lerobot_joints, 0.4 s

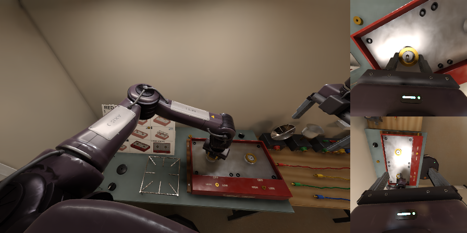R joints 155 31 -147 96 -74 50 -162, 489 -273 417, 0 0 -100, -90 -44 0, 110. L joints 88 5 -108 84 -66 -13 156, 496 -48 95, 23 -5 -97, -21 -98 0, 53. Torso joints 779. Base. Camera 132 28 693, 66 26 -70, 36 -93 0
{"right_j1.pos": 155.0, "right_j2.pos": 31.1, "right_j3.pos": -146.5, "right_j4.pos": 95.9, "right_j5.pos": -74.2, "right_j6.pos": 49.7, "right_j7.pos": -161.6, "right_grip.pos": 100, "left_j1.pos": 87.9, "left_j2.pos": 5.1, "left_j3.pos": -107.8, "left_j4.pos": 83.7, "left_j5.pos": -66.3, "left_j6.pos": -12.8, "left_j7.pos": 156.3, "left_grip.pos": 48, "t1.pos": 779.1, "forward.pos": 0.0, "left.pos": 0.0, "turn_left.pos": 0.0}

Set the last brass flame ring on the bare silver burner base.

{"right_j1.pos": 155.0, "right_j2.pos": 31.1, "right_j3.pos": -146.5, "right_j4.pos": 95.9, "right_j5.pos": -74.2, "right_j6.pos": 49.7, "right_j7.pos": -161.6, "right_grip.pos": 100, "left_j1.pos": 87.9, "left_j2.pos": 5.6, "left_j3.pos": -107.9, "left_j4.pos": 84.1, "left_j5.pos": -66.2, "left_j6.pos": -12.9, "left_j7.pos": 156.2, "left_grip.pos": 37, "t1.pos": 779.1, "forward.pos": -0.1, "left.pos": 0.1, "turn_left.pos": 0.0}
